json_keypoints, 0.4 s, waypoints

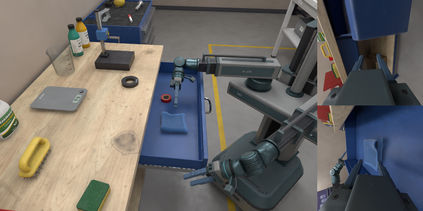R 524 -347 819, 61 60 -52, -37 -36 -86, 46. L 771 13 802, 57 -58 -59, -41 41 -81, 40. Camera 1151 303 1568, -47 -60 -65, -78 62 0
{"right": {"points": [451.1, -419.1, 880.5, 536.8, -335.2, 847.1, 512.2, -359.1, 790.1]}, "left": {"points": [703.0, 82.6, 872.5, 759.0, 25.8, 777.9, 783.8, 1.0, 826.6]}}

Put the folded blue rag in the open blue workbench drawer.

{"right": {"points": [448.6, -421.8, 939.5, 534.5, -337.5, 907.6, 510.4, -360.9, 850.2]}, "left": {"points": [703.0, 82.7, 929.7, 759.1, 25.9, 835.3, 783.8, 1.1, 883.9]}}
